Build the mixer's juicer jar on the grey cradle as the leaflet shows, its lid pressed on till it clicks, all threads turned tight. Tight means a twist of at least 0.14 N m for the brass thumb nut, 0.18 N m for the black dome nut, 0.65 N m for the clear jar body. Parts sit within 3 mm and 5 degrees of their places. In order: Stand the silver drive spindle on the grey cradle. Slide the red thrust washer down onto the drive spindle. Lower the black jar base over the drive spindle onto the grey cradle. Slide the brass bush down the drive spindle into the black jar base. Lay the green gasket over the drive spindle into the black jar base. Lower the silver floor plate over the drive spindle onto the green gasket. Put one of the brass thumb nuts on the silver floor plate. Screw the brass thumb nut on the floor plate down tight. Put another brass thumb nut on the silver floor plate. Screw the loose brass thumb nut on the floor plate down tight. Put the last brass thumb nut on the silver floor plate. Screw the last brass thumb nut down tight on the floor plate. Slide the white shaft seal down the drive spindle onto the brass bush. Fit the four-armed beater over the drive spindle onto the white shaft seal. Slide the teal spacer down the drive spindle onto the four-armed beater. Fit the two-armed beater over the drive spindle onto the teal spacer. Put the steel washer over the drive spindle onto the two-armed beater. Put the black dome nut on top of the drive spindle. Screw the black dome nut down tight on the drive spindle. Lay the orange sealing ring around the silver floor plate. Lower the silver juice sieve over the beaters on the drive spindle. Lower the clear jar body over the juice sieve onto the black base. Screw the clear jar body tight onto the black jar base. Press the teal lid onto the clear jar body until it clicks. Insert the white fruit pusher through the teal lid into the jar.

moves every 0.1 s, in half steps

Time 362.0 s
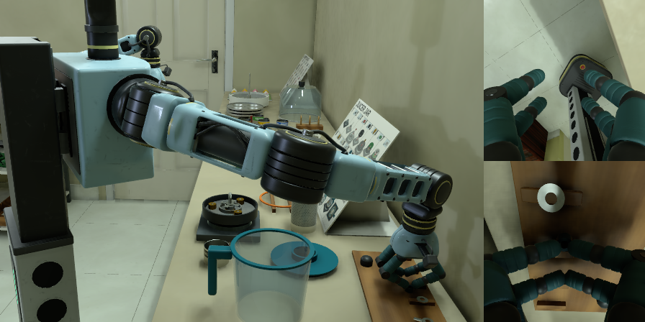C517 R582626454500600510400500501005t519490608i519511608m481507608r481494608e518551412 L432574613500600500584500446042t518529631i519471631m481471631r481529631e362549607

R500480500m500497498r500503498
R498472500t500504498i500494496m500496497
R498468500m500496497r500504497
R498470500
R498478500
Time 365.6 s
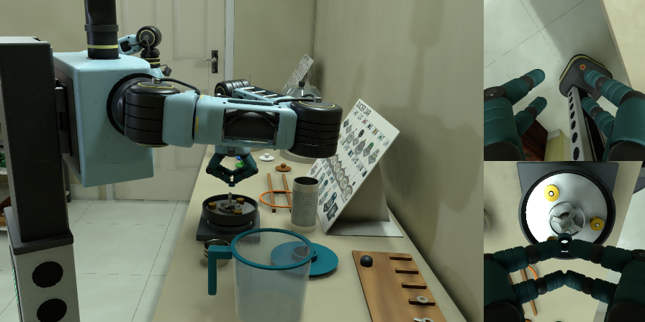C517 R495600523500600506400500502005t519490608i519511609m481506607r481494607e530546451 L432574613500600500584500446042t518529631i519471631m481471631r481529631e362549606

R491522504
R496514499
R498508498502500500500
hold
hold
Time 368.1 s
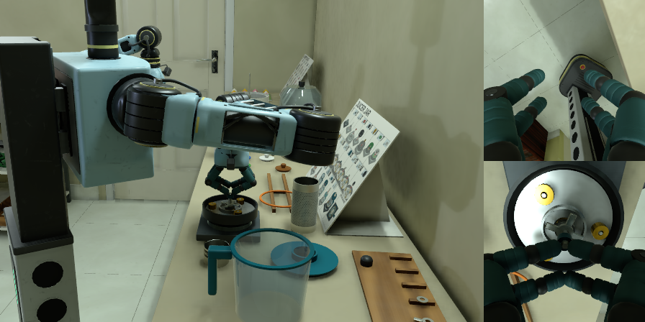C517 R494607524499600506400499501005t519490608i519511609m481506607r481494607e529550452 L432574613500600500584500446042t518529631i519471631m481471631r481529631e362549606

R498518498
R498516498t500503498i500495496m500497498r500503498
Rt500501499i500498499m500499499r500501499
Rt500499500i500501500m500501500r500499500
Rt500497500i500504500m500503500r500497500
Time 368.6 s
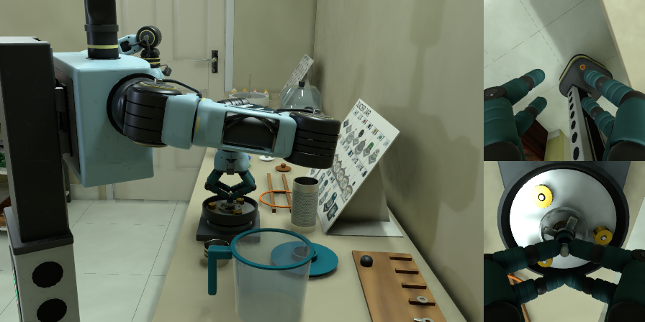C517 R494610524499600506400499501006t519489608i519511609m481507608r481493607e529552452 L432574613500600500584500446042t518529631i519471631m481471631r481529631e362549606

Rt500494500i500506500m500505500r500495500
Rt500493500i500506500m500508500r500492500
Rt500496500i500503500m500507501r500493501
Rr500495501
Rm500503501r500497501
Rr500498501
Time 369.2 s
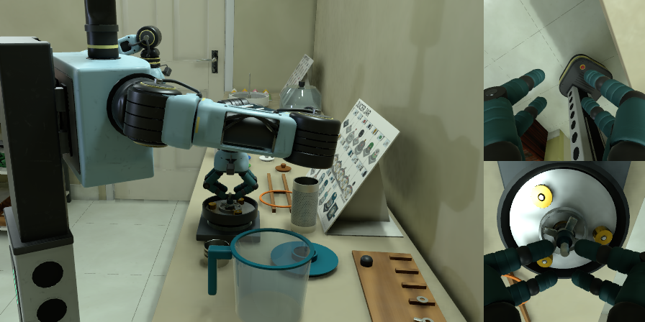C517 R494610524499600507400499501018t519483608i519517609m481516608r481484608e529552452 L432574613500600500584500446042t518529631i519471631m481471631r481529631e362549606

Rt500500501
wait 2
R501482496
R501464496t500499499i500502500m500502500r500498500
R501446494500502500500t500499499
R504440489500504500500t500499500
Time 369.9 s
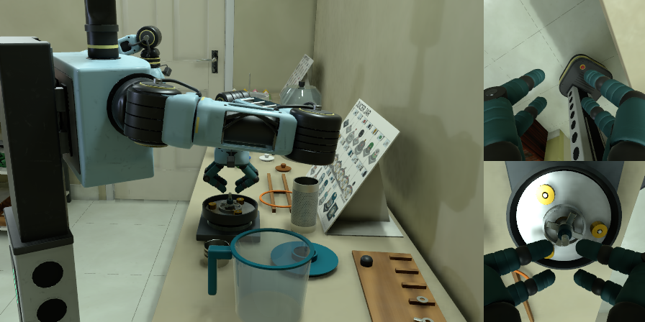C517 R495604523499600507400499502020t519482609i519518609m481518609r481482609e529550451 L432574613500600500584500446042t518529631i519471631m481471631r481529631e362549606

R517452477500512500500
R533472460500522500500
R554490438500534500500
R570500419502546500500
R582504405502554498500e477490370
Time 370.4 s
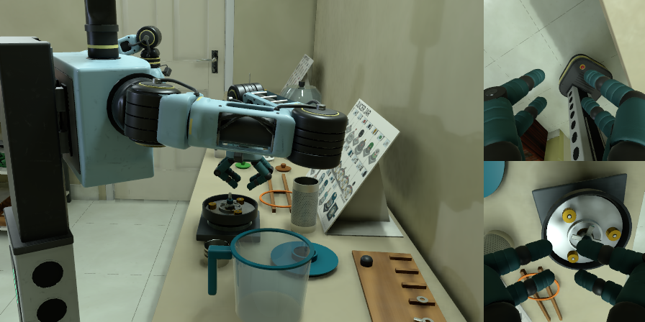C517 R504600513500600508403498522021t519482609i519519609m481518609r481482609e529547439 L432574613500600500584499446042t518529631i519471631m481471631r481529631e362549606

R588506396502558498500
R590506393500560498500
R593508391500562498500
R593508391500562498500
R595508389500562498500
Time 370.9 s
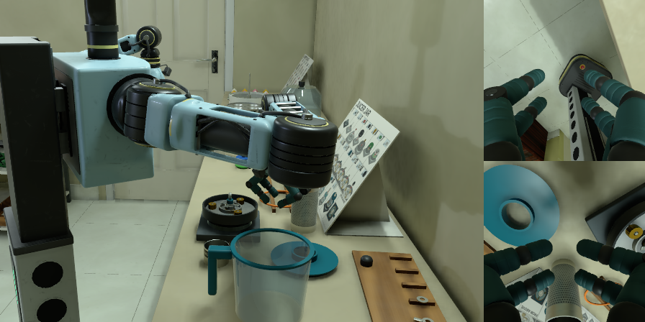C517 R523601492504600508420498560021t519482609i519519609m481518609r481482609e520545413 L432574613500600500584499446042t518529631i519471631m481471631r481529631e362549606

R595508391500562498500
R595508391501562496500
R593508391499562496500
R593506391499562496500
R593506391499562496500
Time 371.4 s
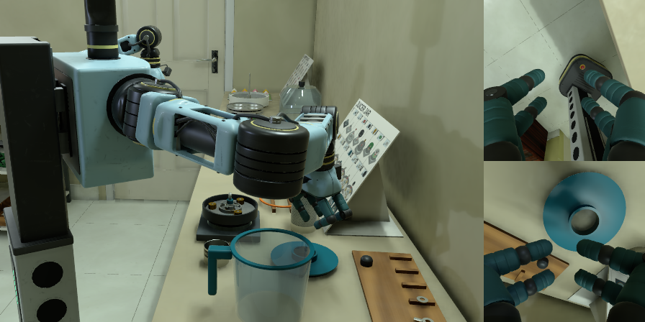C517 R542603470509599506453499588021t519482609i519519609m481518609r481482609e507543398 L432574613500600500584500446042t518529631i519471631m481471631r481529631e362549606

R595506391499562496500
R595506391499562496500
R595508391499562496500
R595508391499562496500
R594508393499562496500
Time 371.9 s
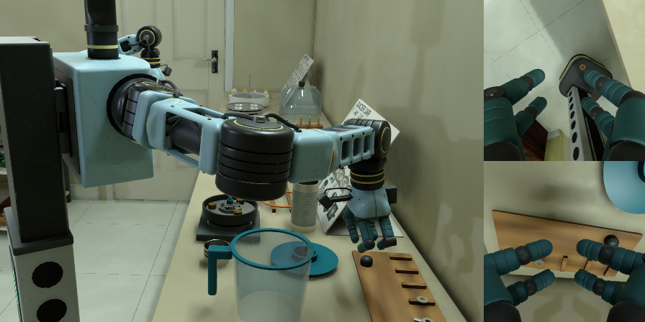C517 R562605448512599501495499600021t519482609i519519609m481518609r481482609e501542393 L433574613500600500584500446042t518529631i519471631m481471631r481529631e362549606

R594506393499562496500
R592508395499562496500
R589512398498560498500
R583520407497556497500
R567536424497544497500
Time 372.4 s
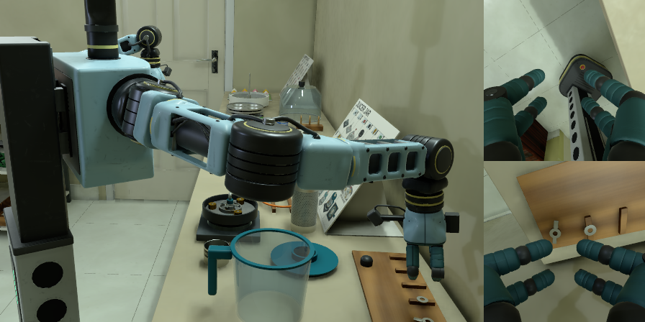C517 R580607428512599496536500593021t519482609i519519609m481518609r481482609e504543396 L433574613500600500584500446042t518529631i519471631m481471631r481529631e362549606

R551552445497532495500
R529558467499520496500
R514554483e516508512
R505544495e509502508
R500530500
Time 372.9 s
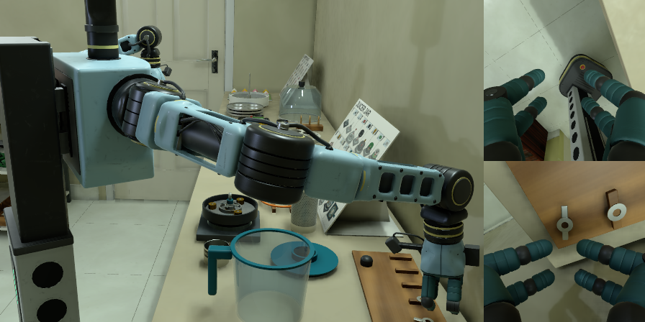C517 R586618422513599494547499588021t519482609i519519609m481518609r481482609e508546399 L433574613500600500584500446042t518529631i519471631m481471631r481529631e362549606

hold
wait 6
R498498502
hold
hold
hold
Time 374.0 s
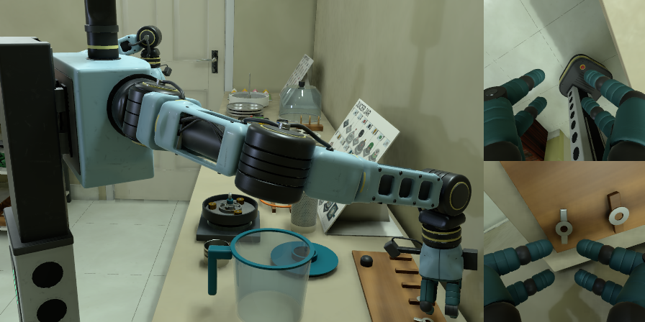C517 R585619422514599493547499588021t519482609i519519609m481518609r481482609e508546399 L433574613500600500584500446042t518529631i519471631m481471631r481529631e362549607

R498512502
R498526502
R498534500
R498534500
R498528500
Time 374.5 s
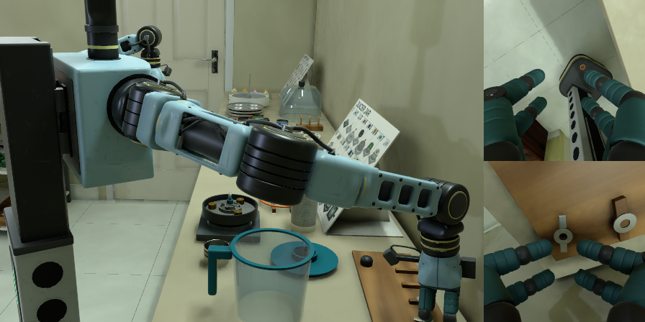C517 R585624422513599493547499588021t519482609i519519609m481518609r481482609e509547400 L433574613500600500584500446042t518529631i519471631m481471631r481529631e362549607

R498520500500502500500
R498512500
hold
hold
hold
Rt500505500i500495500m500495500r500505500
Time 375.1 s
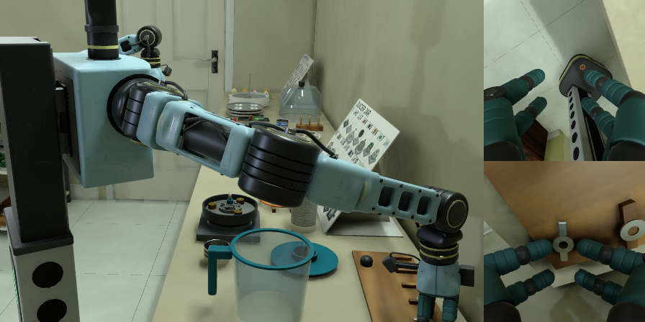C517 R585627422513599493547500588021t519482609i519519609m481518609r481482609e510547401 L433574613500600500584500446042t518529631i519471631m481471631r481529631e362549607

hold
Rt500505500i500495500r500505500
Rt500505500i500495500m500495500r500505500
Rt500499500i500501500m500495500r500505500
Rr500505500
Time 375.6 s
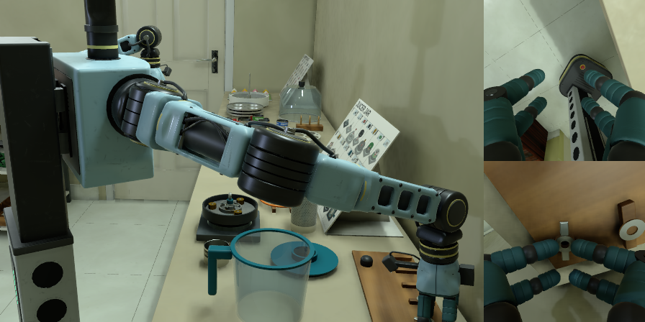C517 R585626422513599493547500588010t519488609i519514609m481511609r481489609e510547401 L432574613500600500584500446042t518529631i519471631m481471631r481529631e362549607

Rt500498500i500502500m500495500r500505500
Rm500495500r500505500
Rr500504500
Rt500501499i500498499m500500499r500501499
Rt500503498i500496498m500498497r500502497
hold
Rm500497498r500503498
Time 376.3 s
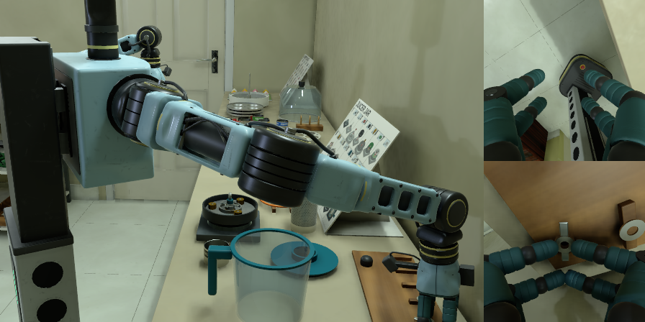C517 R585627422513599493547500588010t519487608i519513608m481507608r481494608e510547401 L433574613500600500584500446042t518529631i519471631m481471631r481529631e362549607

Rt500502499i500497498m500497498r500503498
R498498500i500496498m500496498r500504498
R498496500t500503499i500495498
R498492500i500495497m500495497r500505497
R498486500t500504498
R498478500i500494497
R498474500
R498472500
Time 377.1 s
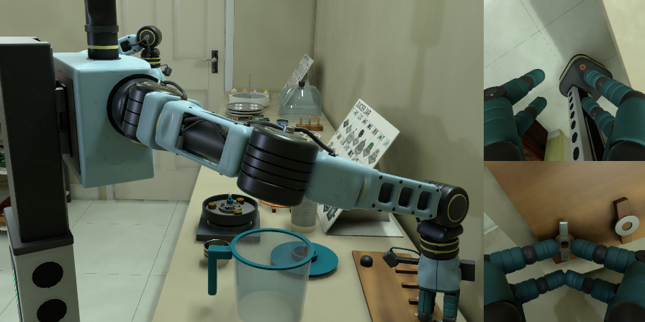C517 R585624422513599493547500588009t519488608i519513609m481506608r481495608e509547400 L433574613500600500584500446042t518529631i519471631m481471631r481529631e362549607

R498474498
R498478500
hold
hold
R498498500
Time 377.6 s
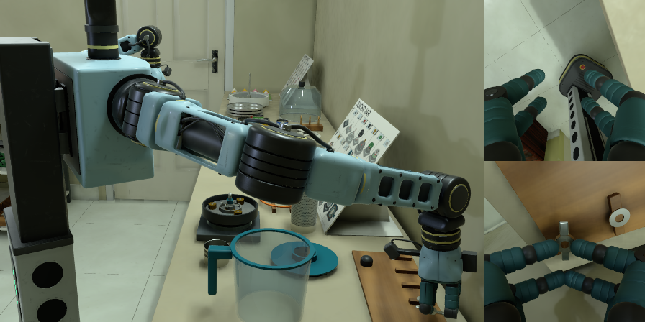C517 R585620422513599493547500588009t519488608i519513609m481506608r481495608e509546400 L433574613500600500584500446042t518529631i519471631m481471631r481529631e362549607

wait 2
R498480500
R496460501500498500500
R490434508500496500500
R482416519500490500500
R465412538500482500500
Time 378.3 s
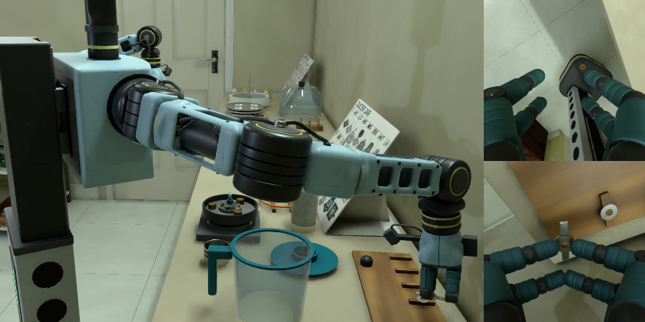C517 R584612423514599494546499589009t519488608i519513609m481506608r481495608e507544398 L433574613500600500584500446042t518529631i519471631m481471631r481529631e362549607

R447422556500472500500
R428444577500462500500
R415464590500454500500
R407482601500448502500
R404490606500446502500
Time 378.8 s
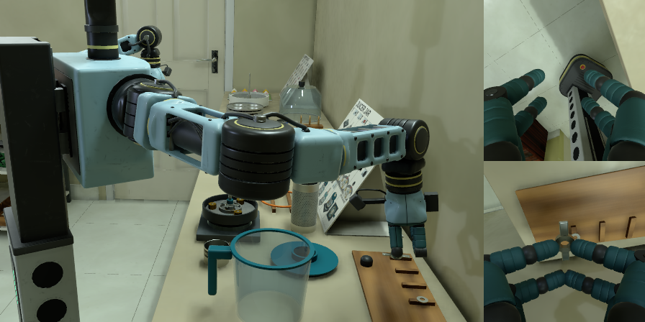C517 R571601438516599497521500598009t519488608i519513609m481506608r481495608e502542394 L432574613500600500584500446042t518529631i519471631m481471631r481529631e362549607

R403494608500446502500
R401496608502446502500i500493495m500495497
R401496608502446502500
R399496607502446502500
R401496608502446502500
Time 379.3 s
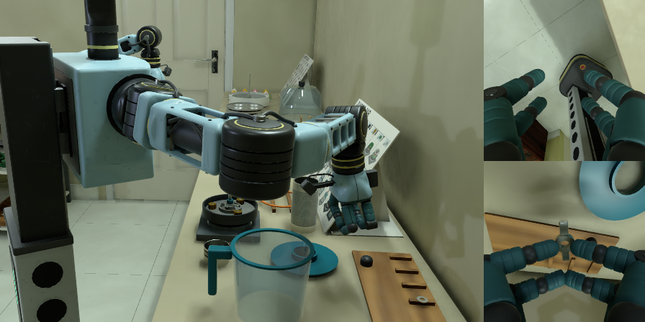C517 R552600460516599502484500599009t519488608i519513609m481506608r481495608e503542394 L432574613500600500584500446042t518529631i519471631m481471631r481529631e362549607

R401498608502446500500
R402498606502446500500e545504538
R402496606502446500500e551502548
R402496606502446502500
R402496606502446502500
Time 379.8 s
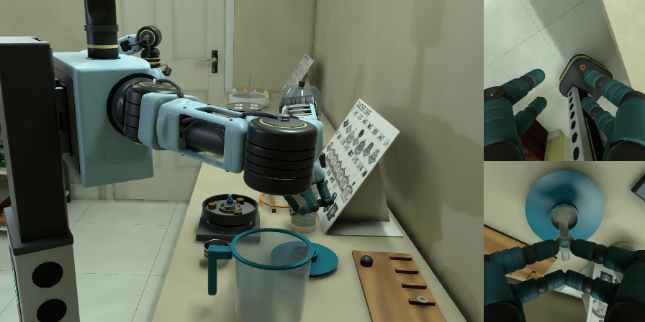C517 R533599482514599508449501586009t519488608i519513609m481506608r481494608e512543402 L432574613500600500584500446042t518529631i519471631m481471631r481529631e362548607

R401496608502446502500
R401496608502444502500
R401496608502444500500
R402496606502446500500e555508618
R402496604502446500500e547506627 Le502500500
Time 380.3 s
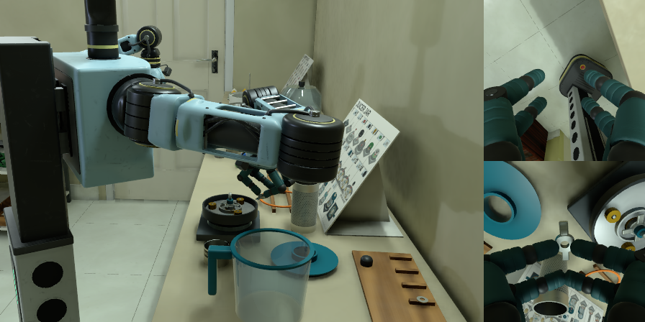C517 R514599504510599512421501561009t519488608i519513609m481506608r481494608e524546423 L433574613500600500584500446042t518529631i519471631m481471631r481529631e362548606

R407496601502448502500e536504630
R418498589502454502500e524504620
R431502575502462502500e516502597
R448512552502472500500
R467520532502482500500
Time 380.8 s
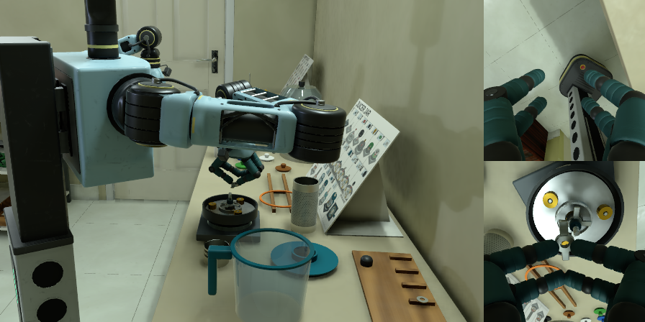C517 R499599521506599514407500537009t519488608i519513609m481506608r481494608e530546445 L432574613500600500584500446042t518529631i519471631m481471631r481529631e362549607

R483524515
R493522505502496500500
R496514499
hold
hold
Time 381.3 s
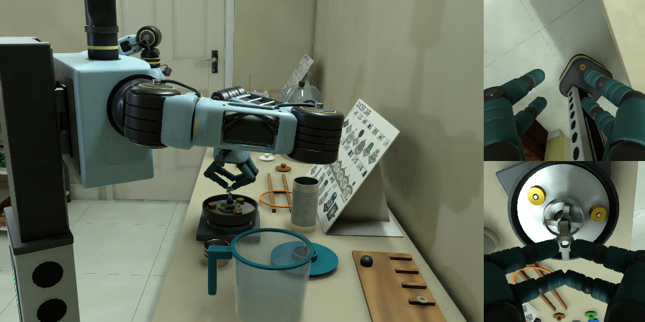C517 R496603524505599515405500531009t519488608i519513609m481506608r481494608e530548448 L432574613500600500584500446042t518529631i519471631m481471631r481529631e362549607

hold
hold
hold
R501500496
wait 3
R499502496499500504500
R499504496497500505500
